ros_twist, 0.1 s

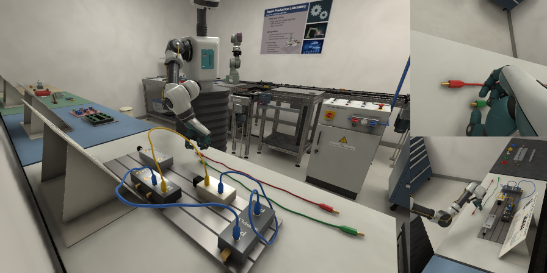R 530 -299 45, 8 -21 -98, 24 95 -18, 12, tips 18 28 106, 17 66 107, 6 44 74, -10 40 66, -21 39 60. Base. Camera 1143 -587 385, -82 43 -38, 47 88 0

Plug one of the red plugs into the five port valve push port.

twist: {linear: {x: -0.009, y: 0.049, z: -0.007}, angular: {x: 0.47, y: -0.12, z: 0.55}}
gripper: {position: 0.012}
thumb: {thumb_x: 0.000, thumb_y: 0.000, thumb_z: 0.000}
index: {index_x: 0.000, index_y: 0.000, index_z: 0.000}
middle: {middle_x: 0.000, middle_y: 0.000, middle_z: 0.000}
ring: {ring_x: 0.000, ring_y: 0.000, ring_z: 0.000}
little: {little_x: 0.000, little_y: 0.000, little_z: 0.000}
cmd_vel: {linear: {x: 0.000, y: 0.000}, angular: {z: 0.00}}
